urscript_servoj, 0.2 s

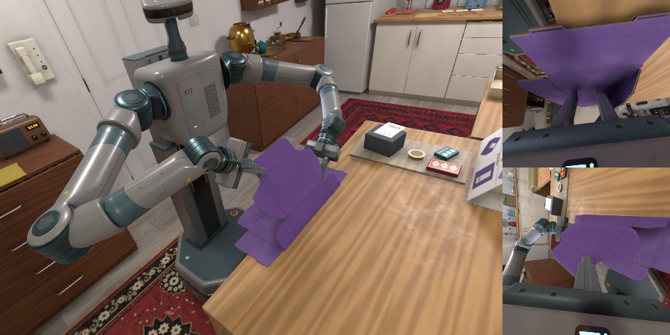R joints 63 58 -61 132 101 -58 66, 452 -89 994, 1 74 -67, 0 -67 -74, 0. L joints 62 55 -87 112 109 -38 125, 508 107 819, 0 -80 -60, 100 -1 1, 42. Torso joints 668. Base. Camera 897 -593 1488, -56 59 -58, 78 61 -13
servoj([1.1063, 1.0183, -1.0572, 2.2993, 1.7687, -1.0110, 1.1596]) # right
rq_move(255) # right
servoj([1.0872, 0.9513, -1.5131, 1.9576, 1.9000, -0.6560, 2.1775]) # left
rq_move(171) # left
set_torso([0.668])
set_base([0.000, 0.000, 0.0000])

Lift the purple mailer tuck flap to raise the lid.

servoj([1.0665, 1.0424, -1.0708, 2.3512, 1.7342, -0.9781, 1.1729]) # right
servoj([1.0909, 0.9446, -1.5293, 1.9507, 1.8755, -0.6607, 2.1981]) # left
set_base([0.000, 0.000, 0.0001])
